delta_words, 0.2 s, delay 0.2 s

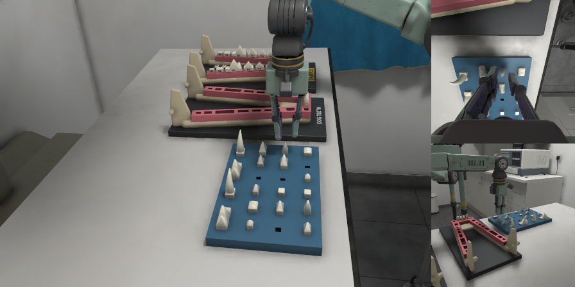R 125 455 796, 1 100 1, 98 -1 -19, 22. Camera 538, -4 52 85, 100 7 0

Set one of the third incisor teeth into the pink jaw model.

R left 3 down 9 near 4 tipaway 0
